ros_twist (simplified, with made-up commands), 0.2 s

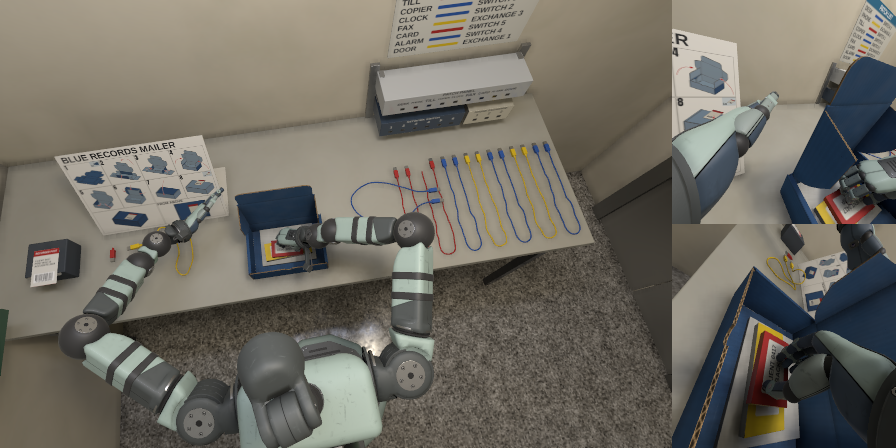R 486 8 902, 1 2 -100, 51 86 2, 30, tips 13 18 105, 18 61 105, 3 61 105, -11 61 102. L 572 169 1026, -12 -88 -46, -99 13 1, 25, tips 47 -87 63, 23 -121 81, 3 -129 86, -15 -122 82. Base. Camera 96 -68 2084, 35 -7 -94, -19 -98 0

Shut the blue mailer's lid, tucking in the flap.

right_twist: {linear: {x: 0.000, y: 0.000, z: 0.000}, angular: {x: 0.00, y: 0.00, z: 0.00}}
right_gripper: {position: 0.015}
right_thumb: {thumb_x: 0.000, thumb_y: 0.000, thumb_z: 0.000}
right_index: {index_x: 0.000, index_y: 0.000, index_z: 0.000}
right_middle: {middle_x: 0.000, middle_y: 0.000, middle_z: 0.000}
right_ring: {ring_x: 0.000, ring_y: 0.000, ring_z: 0.000}
left_twist: {linear: {x: 0.004, y: -0.031, z: 0.180}, angular: {x: 0.18, y: -0.19, z: 0.03}}
left_gripper: {position: 0.025}
left_thumb: {thumb_x: 0.000, thumb_y: 0.000, thumb_z: 0.000}
left_index: {index_x: 0.000, index_y: 0.000, index_z: 0.000}
left_middle: {middle_x: 0.000, middle_y: 0.000, middle_z: 0.000}
left_ring: {ring_x: 0.000, ring_y: 0.000, ring_z: 0.000}
cmd_vel: {linear: {x: 0.000, y: 0.000}, angular: {z: 0.00}}
